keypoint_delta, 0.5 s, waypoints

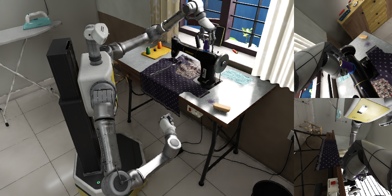R 98 890 972, 48 29 83, -70 -45 56, 0, tips 22 48 87, 19 52 135, 6 47 80, -11 44 71. L 353 574 1342, 9 99 5, -61 2 79, 27, tips 15 -30 134, 26 -72 135, 7 -73 136, -11 -46 60. Base. Camera 1607, -3 60 80, 100 5 0

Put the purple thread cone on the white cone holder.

R500500500500500501500500501t500501501i499501500m500500500r500500500 L500506500509500488491500512t496483495i499508498m500508497r500500500 B500500500
